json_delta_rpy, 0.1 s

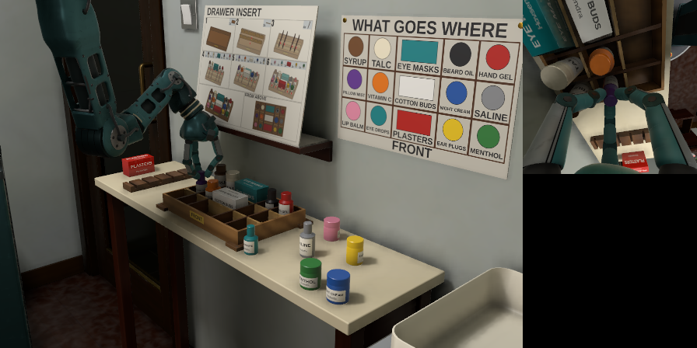R 397 167 903, 1 0 -100, -86 51 -1, 15, tips 0 -15 152, 15 9 151, -13 8 151. Base. Camera -54 -1131 1335, 41 86 -31, 90 -44 -1

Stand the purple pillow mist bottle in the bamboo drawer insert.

{"arm": {"grip": 0.11, "thumb": {"thumb_x": 0.0, "thumb_y": -13.6, "thumb_z": 6.5}, "index": {"index_x": 17.1, "index_y": 10.0, "index_z": 9.1}, "middle": {"middle_x": -15.2, "middle_y": 7.6, "middle_z": 8.1}}}
